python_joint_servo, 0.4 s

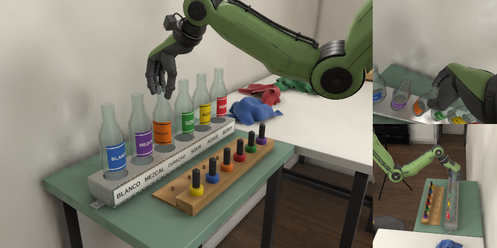R joints 24 15 96 -85 33, 598 -283 1021, 6 9 -99, 84 -54 0, 33, tips 15 23 124, 21 70 125, 4 71 125, -13 71 122. Torso joints 844. Base. Camera 330 396 1237, 27 -88 -38, -96 -29 -1
arm.servo_j([0.414, 0.259, 1.677, -1.485, 0.572])
arm.gripper.move(0.033)
arm.move_thumb(0.015, 0.023, 0.124)
arm.move_index(0.021, 0.070, 0.125)
arm.move_middle(0.004, 0.071, 0.125)
arm.move_ring(-0.013, 0.071, 0.122)
torso.move(0.844)
base.move(0.000, 0.000, 0.000)

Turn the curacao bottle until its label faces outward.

arm.servo_j([0.240, 0.309, 1.794, -1.268, 1.203])
arm.move_middle(0.004, 0.072, 0.126)
arm.move_ring(-0.013, 0.072, 0.122)
